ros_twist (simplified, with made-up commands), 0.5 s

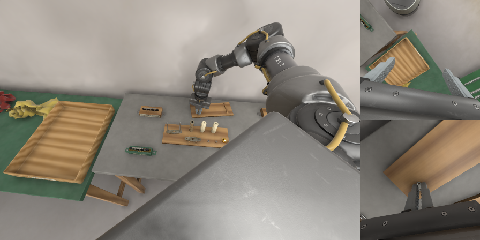R 484 -436 22, 0 0 -100, -81 -59 0, 8. L 505 381 444, 0 0 -100, 0 100 0, 110. Head -35 55. Camera 109 -41 701, 47 -33 -82, -57 -82 0

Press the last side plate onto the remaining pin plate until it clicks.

right_twist: {linear: {x: -0.002, y: 0.023, z: 0.084}, angular: {x: 0.00, y: 0.00, z: -0.15}}
right_gripper: {position: 0.000}
left_twist: {linear: {x: 0.000, y: 0.000, z: 0.000}, angular: {x: 0.00, y: 0.00, z: 0.00}}
left_gripper: {position: 0.110}
head: {pan: 0.00, tilt: 0.00}
